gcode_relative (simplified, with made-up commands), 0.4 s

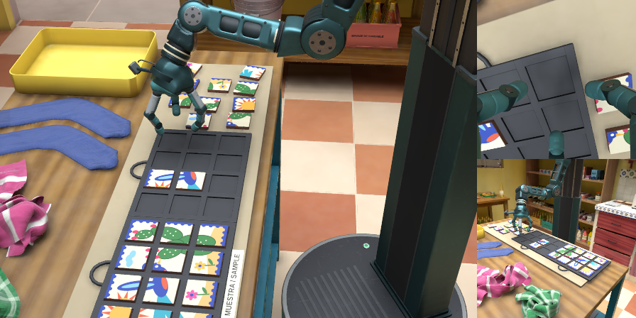R 481 -158 70, 0 1 -100, -95 -32 -1, 70, tips 0 -43 153, 37 22 153, -37 21 152. Base. Camera 680 946 879, -23 -74 -64, -95 32 -3

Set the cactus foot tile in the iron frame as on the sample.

G91 G1 X-12.4 Y-93.6 Z-1.3 A-0.2 B0.1 C-24.6 S70.0
